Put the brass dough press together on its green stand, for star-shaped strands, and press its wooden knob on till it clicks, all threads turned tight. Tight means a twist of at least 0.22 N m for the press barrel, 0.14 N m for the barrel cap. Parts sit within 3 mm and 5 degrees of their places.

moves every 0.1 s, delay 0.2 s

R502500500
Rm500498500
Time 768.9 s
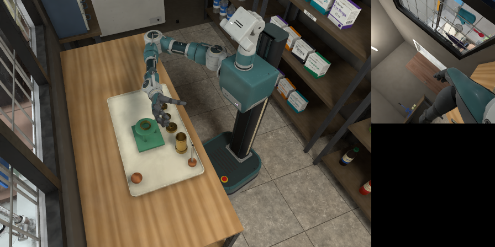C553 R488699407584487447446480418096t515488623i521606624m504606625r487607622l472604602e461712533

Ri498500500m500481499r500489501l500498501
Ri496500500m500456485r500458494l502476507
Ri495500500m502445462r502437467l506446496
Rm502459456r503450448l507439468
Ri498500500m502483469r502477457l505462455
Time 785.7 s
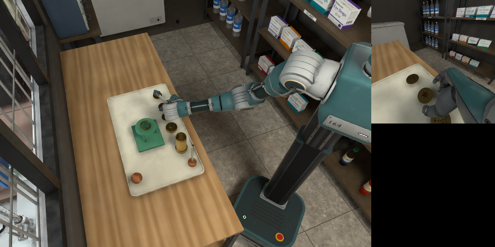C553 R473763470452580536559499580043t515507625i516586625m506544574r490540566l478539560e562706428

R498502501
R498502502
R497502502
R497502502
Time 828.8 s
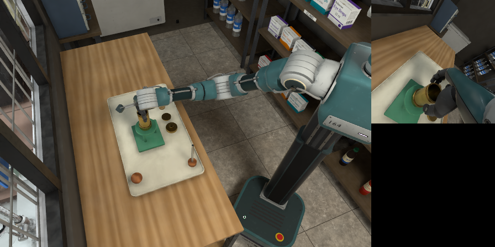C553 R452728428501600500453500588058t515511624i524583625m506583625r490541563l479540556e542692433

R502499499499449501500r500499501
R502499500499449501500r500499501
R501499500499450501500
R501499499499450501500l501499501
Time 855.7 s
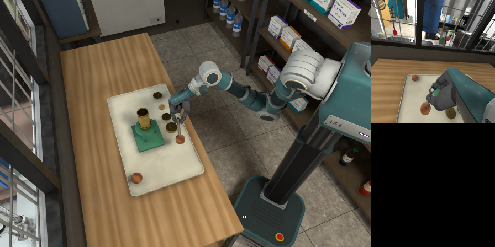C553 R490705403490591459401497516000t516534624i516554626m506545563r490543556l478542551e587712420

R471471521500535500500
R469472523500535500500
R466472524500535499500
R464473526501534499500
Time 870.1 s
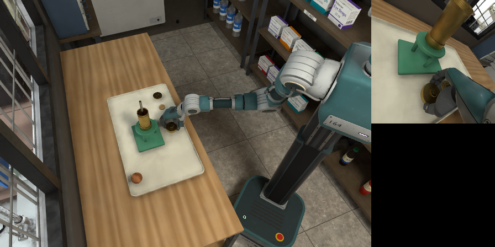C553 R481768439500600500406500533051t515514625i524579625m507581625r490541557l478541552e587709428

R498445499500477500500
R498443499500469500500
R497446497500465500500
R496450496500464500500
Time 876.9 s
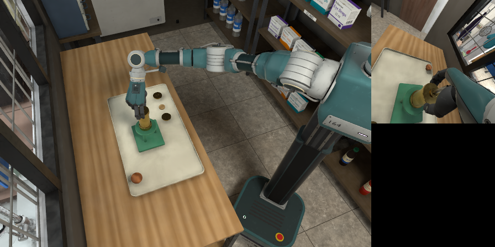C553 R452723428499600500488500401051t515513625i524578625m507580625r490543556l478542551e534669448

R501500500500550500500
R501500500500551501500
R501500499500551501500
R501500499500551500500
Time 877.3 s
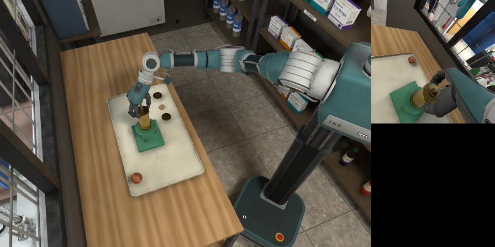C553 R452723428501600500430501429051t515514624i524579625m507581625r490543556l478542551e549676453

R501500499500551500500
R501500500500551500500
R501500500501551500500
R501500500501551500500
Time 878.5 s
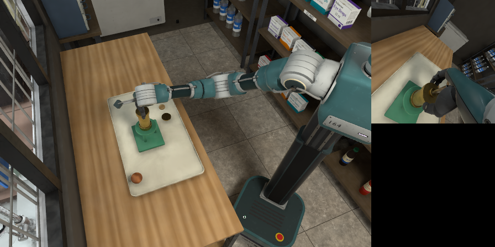C553 R452723428500600500473500596051t517514625i523579626m506580625r490543556l478542551e537691430

R502500500500513500500
hold
Rt500530493
hold
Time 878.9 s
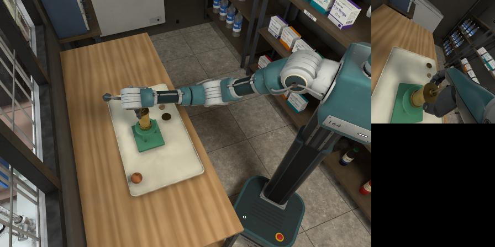C553 R451723428500600500513500599051t517514624i524579625m506580625r490543556l478542551e529690420

Rt499524495i499488498m500488497
Rt500509499i499495500m500495499
R502500500500499500500t500499500i500501500m500501500
Rt500499500i500501500m500501500
R502500500500498500500t500499500i500502500m500502500
R501500500500493500500t500498500i500502500m500502500
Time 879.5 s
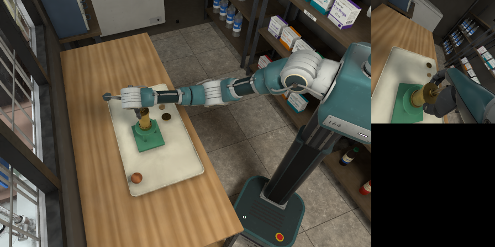C553 R452723428500600500513500599053t517512624i524580625m506581625r490543556l478542551e529690420

R501500500500485500500t499494500i500505500m500505500r500499501l500500501
R501500500500471500500t499494500i500506500m500506500r500498504l500498504
R501499500500459500500t499496500i500504500m500503500l500499503
R502499500500451501500t499499500r500498506l501498505
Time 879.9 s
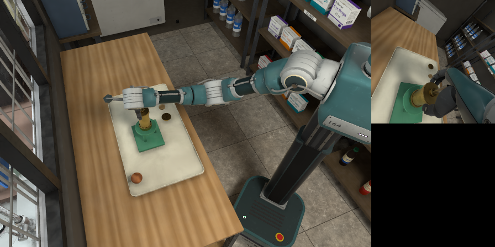C553 R452723428501600500507500600058t517510624i524582625m506583625r490543556l478542551e531691422

R502499500500450501500t499501500r500499504l500500503
R502499500500449501500l500500503
R501499499500449500500r500500502l500500502
R502499499499449500500r500500502
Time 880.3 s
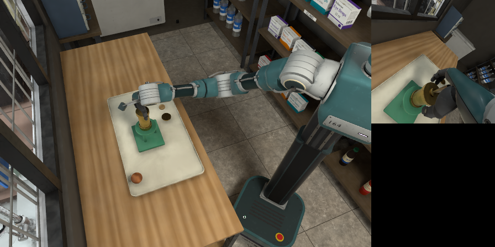C553 R452724428501600501444500583067t516506625i524587625m506588625r490540562l478540556e543692435

R502499499499450500500
R502499500499450501500r500500502l501500501
R501500500499449501500
R501499500499449500500
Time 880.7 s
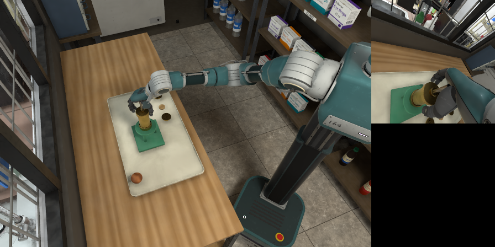C553 R452724427502600501404501527066t515507625i524587625m506588625r490540564l478540558e554688447

R501499500499449500500l500499501
R501499499499450500500
R501499499499450501500
R501499499499450500500
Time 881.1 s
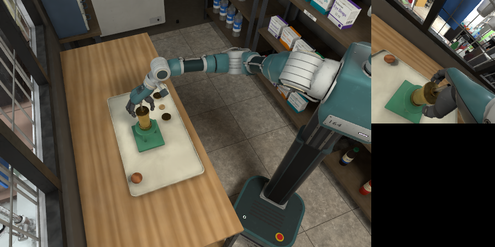C553 R453724428501600501409502458066t515507625i524587625m506588625r490540566l479540559e554678454

R501499499499451500500
R501499499499455500500
R501499499499464500500
R501499499500475500500t500503500i499496500m500496500
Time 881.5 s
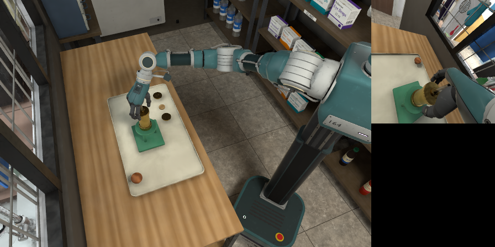C553 R453724428501600501456501410066t515507625i524587625m506588625r490540566l479539560e542672451

R502499500500487500500t500509500i499490500m500491500
Rt500511500i500488500m500488500
Rt500501500i500499500m500499500
R502499499501500500500t500509499i500497500m500496499r500500499l500500499
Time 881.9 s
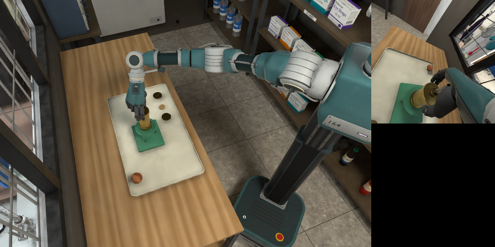C553 R452724428500600500492500400062t515508625i524585625m506585625r490540566l479539560e531668446

Rt501521497i499492499m500491498r500500497l501500497
Rt502529494i499487498m500487496
Rt502527495i499487498m500487497r500500497l501501497
R502499499500504500500t502529493i499484497m500483496r500500497l501500497
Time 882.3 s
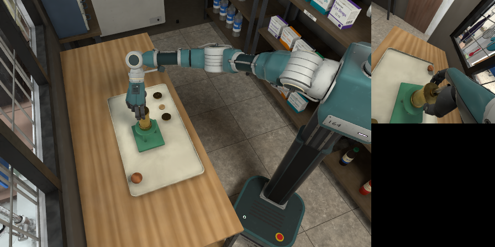C553 R452724428500600500493500400052t515513624i524580626m506581625r491540565l479539559e531668446

R502499499500514500500m500484496
R502499499500527500500r499500497l500500498
R501499499500539500500r499500497l500500498
R501499499500547500500
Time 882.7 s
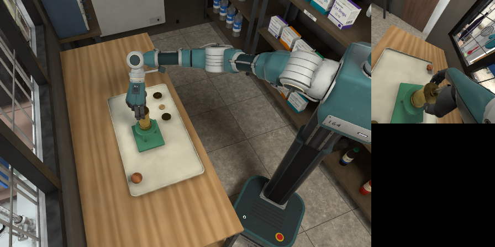C553 R452724428501600500486500401051t515514624i524579625m506580625r491540561l480539555e533669447

R501499499501550501500r500501498l500501498
R501499500501550501500
R501499500500550501500
R500499500500550500500t503529494r500501499l500501499
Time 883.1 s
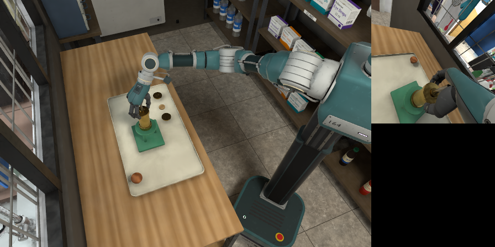C553 R452724428501600501433501426051t515514624i525579625m506580625r490540558l479540553e548676453

R500499500500550500500
R500499500501550500500
R500499500501550500500i497485498r500501499l500501499
R500499500500550500500
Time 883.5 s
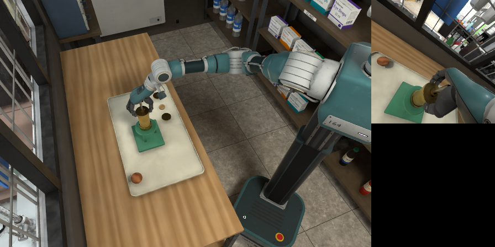C553 R452724427501600500401501485051t516514624i525579625m506580625r490541557l478541551e556680454

R500499500500550500500
R500499500501550500500
R500499501501550500500
R501499501501550500500
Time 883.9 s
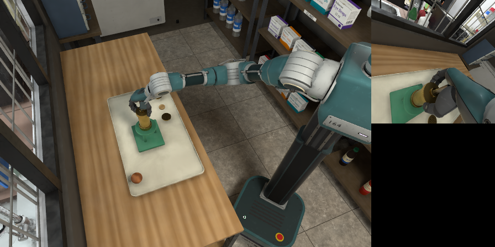C553 R452724427501600499414501552051t517514624i523579625m506580625r490542556l478542551e551688445

R501499501500550500500
R501499501500548499500
R501499500500542499500
R502499500501533500500
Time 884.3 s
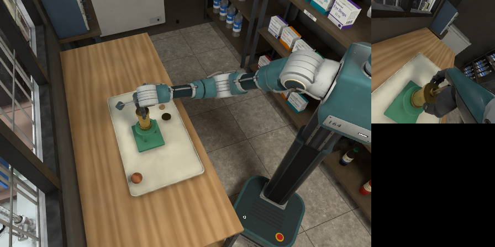C553 R451724428500600500468500595051t517513624i523579625m506580625r490542556l478542551e538691431

R502499500500518500500
R502499500500506500500
Rt501530493r499501500
hold
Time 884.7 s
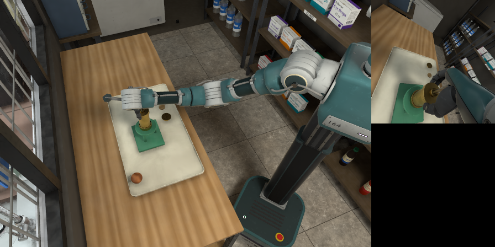C553 R451724428500600501514499599051t516514624i523579625m506580625r490542556l478542551e529690420

Rt500529494i499486498m500486497
Rt500514498i500493499m500493499
Rt500499500i499500500m500499500r501499500
R502499500500499500500i500501500m500501500
R502499500500498500500t500498500i500501500m500501500
R502499500500494500500t500499500i500502500m500502500
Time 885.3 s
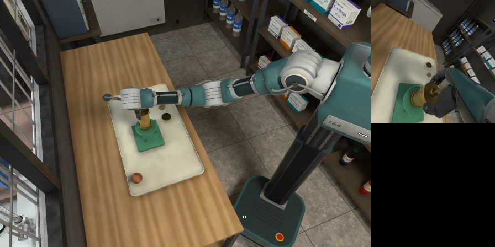C553 R451724428500600500514500599053t516513624i524580625m506581625r490543556l478542550e529690419

R501498500500489500500t500497500i500503500m500503500
R501498500499476500500t499494500i500507500m500507500r500498502l500500503
R501499500499462500500t499495500i500505500m500505500r500499506l500499503
R503500500500453501500t499498500m500502500l501498506
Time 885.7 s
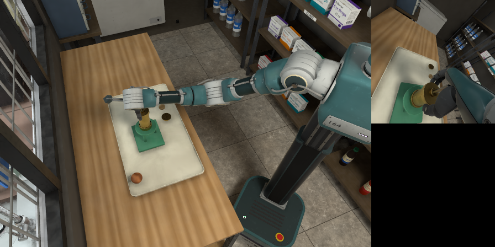C553 R451724428501600500503500600059t516510624i524583625m506584625r491542556l478542550e530691421

R503499500500450501500r499500504l500499503
R502498500500449501500l501498503
R501498500500449500500r500500502l501499503
R502499499500449500500r500500502l501499503
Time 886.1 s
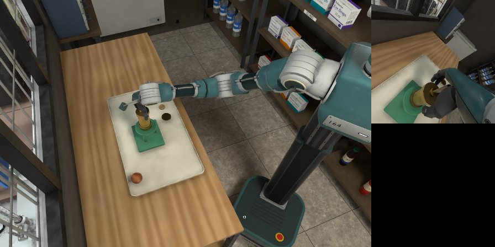C553 R452724428501600500449500586066t515506624i523587626m506588625r490541562l478540556e542692433

R502499499499449501500r500500502l500500502
R502500499499449501500r500500502
R502499500499450501500l500500501
R502499500499450501500
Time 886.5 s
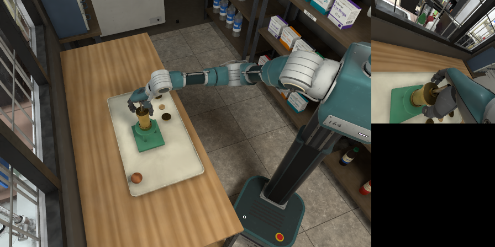C553 R452724427501600501405501532066t515506624i523587625m506587625r490540564l479539559e553689446

R501499500499449500500
R501500500499449500500
R500499499499449500500
R501499499499449500500
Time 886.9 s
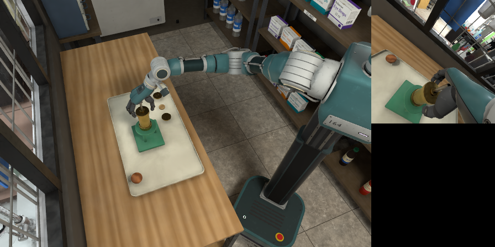C553 R453724428501600501407501464066t515506624i523587625m506587625r490540566l479539560e555679454

R501498498499450501500
R502499499499454501500
R501499499499462500500
R501499500500471500500t500502500i500498500m501498500
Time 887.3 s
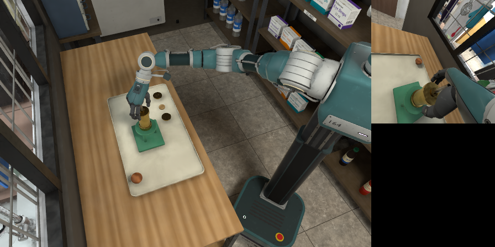C553 R453724428501600500452501412066t515506624i523587625m506587625r490540566l479539560e543673451

R502499500500483500500t500508500i500493500m501492500
Rt500512500i500488500m500488500
Rt500501500i500499500m500499500
R502499499t500509499i500498500m500496499r500500499l500500499
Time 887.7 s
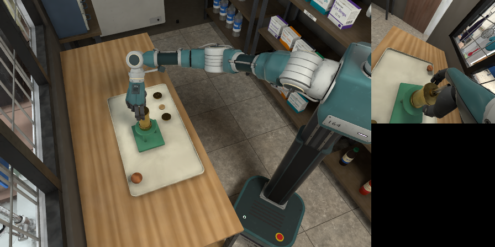C553 R452723428500600500492500400061t515509624i523585626m507585625r490540566l479539560e532668446

Rt501521497i499493499m500491497r500500497l500500497
R502499499500501500500t502529494i499487498m500486496l501500497
R502499499500511500500t502527495r500500497
R502499498501523500500t502529494i499485498m499483497r500500497l501501497
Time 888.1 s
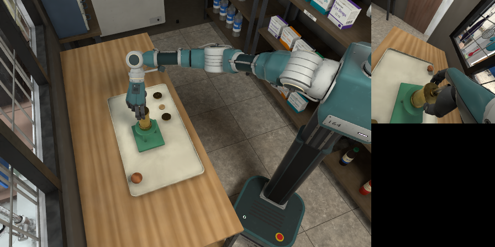C553 R453724428500600500493500400052t516514624i523580625m506581625r490540564l479539558e531668445

R501499499501536500500
R501499499500544500500r500500497
R501499500500549500500t502530493m500485496r500500497l500500498
R501499500500550500500
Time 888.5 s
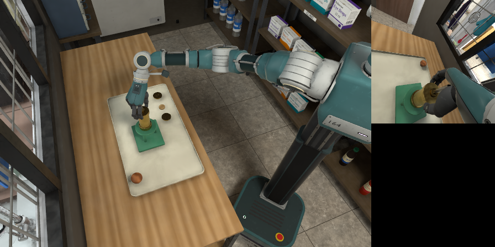C553 R453724428501600500458501409051t515514624i524579625m506580625r490540560l479540555e539672449

R500499500501550500500m500484496r500501498l500500498
R500499499501550500500
R500499499501550500500
R500499500500551500500r499501499l500501499
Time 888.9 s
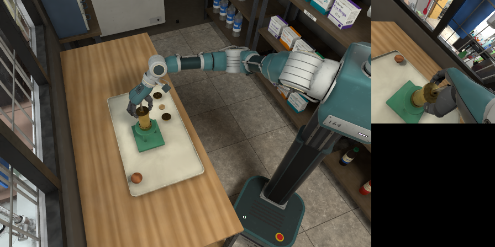C553 R452724427501600500410501456051t516514624i524580625m506581625r491541558l479540552e553677454

R500499500500551500500
R500499501500550500500
R500499501501550500500r500501499l500501499
R500499501501550500500
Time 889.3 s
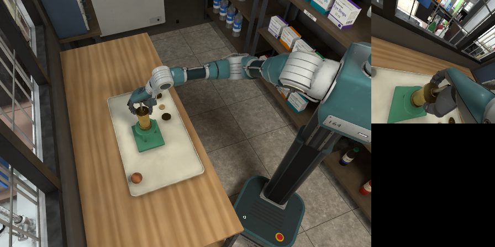C553 R452724427501600499401501515051t516514624i524580625m506581625r490542557l478541551e555683451

R500499501500550499500
R500499501500550499500
R501499501500550499500
R501499501500549499500
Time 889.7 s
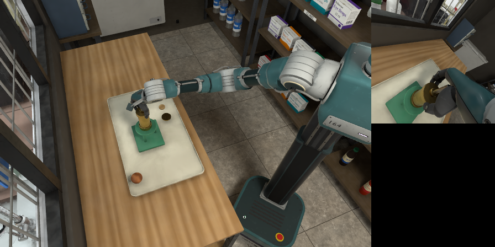C553 R452724428500600499440501580051t516514624i524579625m506580625r490542556l478542551e546690439

R502499501500544499500
R502499501500536499500
R502499501500523500500
hold
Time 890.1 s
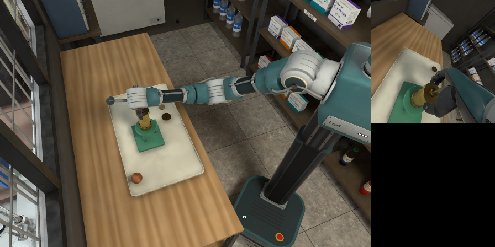C553 R451724428500600500501500600051t516514624i524579625m506580625r490542556l478542551e533691424

hold
Rt500526495i499488498m500487497
Rt500511499i499495500m500494499
R502499500500499500500t500499500i500501500m500501500
Rt500499500
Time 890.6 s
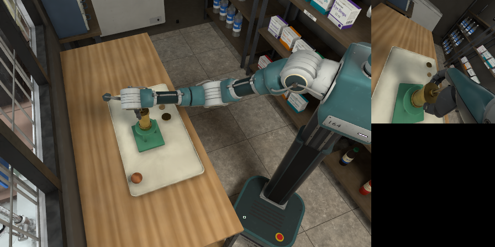C553 R451724428500600500514500599051t516514625i524579625m506580625r490542556l478542551e529690420

R502499500500498500500t500499500i500502500m500502500
R502499500499493500500t500499500i500502500m500502500
R502499500499486500500t500496500i500504500m500504500
R502499500500473500500t499493500i500506500m500506500r500498503l500499501
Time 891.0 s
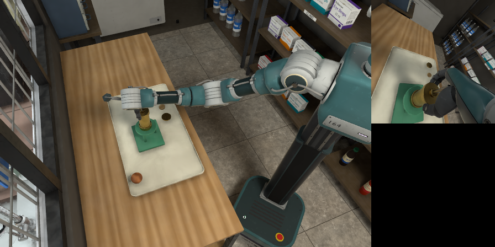C553 R451724428500600500512500599056t516511625i524581626m506582625r490542556l478542551e529690420

R502499500500460501500t499496500i500504500m500504500r500498506l501498505
R502499500500452501500m500501500r500499505l500498504
R502499500500450501500r500500503l501499506
R502499499500449500500r500500502
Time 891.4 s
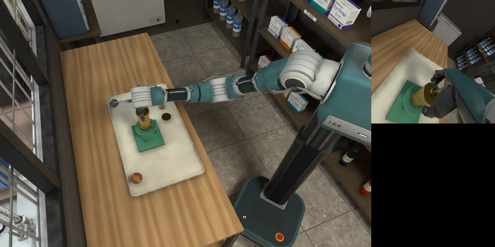C553 R451724428501600500470500595067t516506625i524587626m506588625r490540560l478540554e536692427

R502499499500449500500t500501500r500500502l501500504
R502499499500449501500r500500502l500500502
R502499500499449501500r500500502
R502500500499449501500r500500502
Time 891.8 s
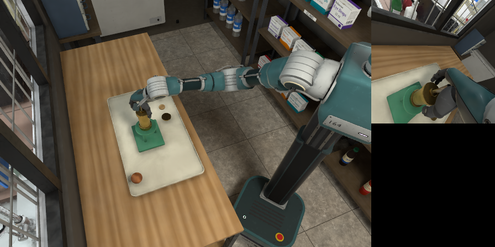C553 R452724427501600500415501553066t515506625i524587626m506587625r490541563l479539559e549691441

R502499500499449501500r500500502
R502499499499449501500
R501499499499449500500
R501500500499449500500
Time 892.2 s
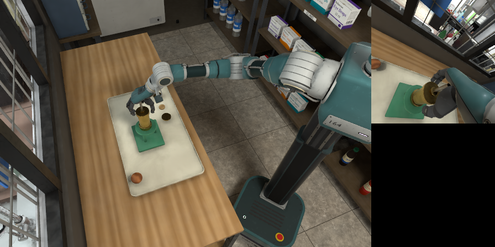C553 R453724428501600501401501485066t516507625i524587626m506587625r490541565l479539559e556684451

R500499500499449500500
R501499499499450500500
R501499498499451500500
R502499499499455500500
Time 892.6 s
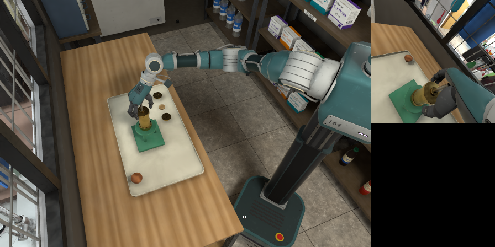C553 R453724428501600501434501425066t516507625i524587626m506587625r490541566l479539559e550676454

R501499499499463500500
R501499500499473500500t499502500i500497500m500497500
R502499500500485500500t499508500i500492500m500491500
Rt500511500i500489500m500488500
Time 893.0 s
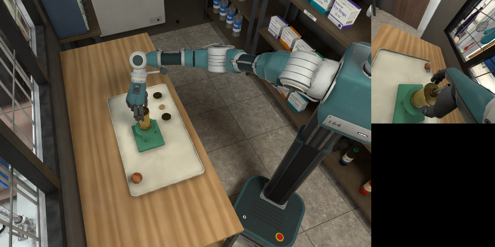C553 R453724428501600500481500402066t515507625i524587626m506587625r490541566l479539559e535670448

R503499499t500510500i500494500m500495500
Rt501500500i499500500m500499500
Rt501511499i499495499m500494498r500500499l500500499
Rt502522496i499489498m500488496r500500497l500500497
Rt502529494i499486498m500485496l501500497
R502499499500503500500r500500497
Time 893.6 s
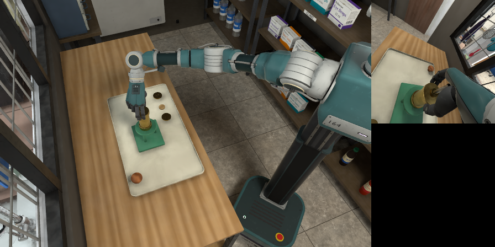C553 R453724428501600500494500400055t515511625i524580626m506582626r490541566l479539559e531668445

R502499499500513500500t502530493i498485497m500483496r500500497l501501498
R502499499500526500500i498485498l501501498
R502499499501538500500r500500497l500500498
R501499499501546500500l500500498
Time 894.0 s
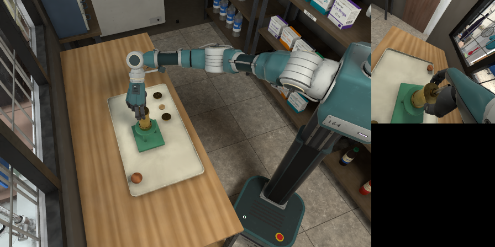C553 R453724428501600500487500401051t515513624i524579625m506580625r490541562l479540556e533669446

R501499500500550501500t503529494r500501497l500500498
R501499500500551501500
R500499500501550500500r500501498l500501498
R500499500501550500500
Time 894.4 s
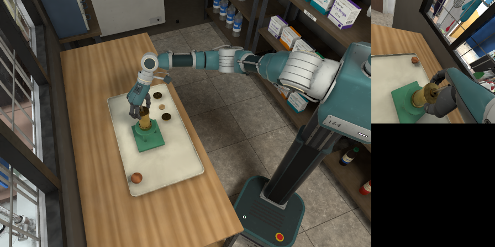C553 R453724428501600500434500425051t514514624i524579625m506581625r490541559l479540553e548676453

R500499500500550500500i498484497r499501498
R501499500500550500500
R500499500501550500500
R500499500501551500500
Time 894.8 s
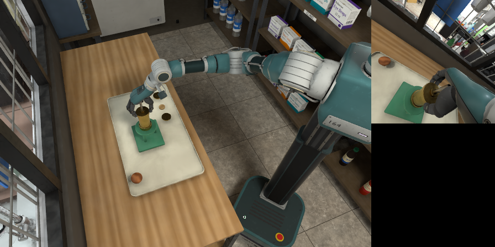C553 R452724427501600500403500475051t515514624i524579626m506581625r490542557l478541551e556680454

R501498500501551499500
R501498501500550499500
R501499501500550499500
R501499501500550499500
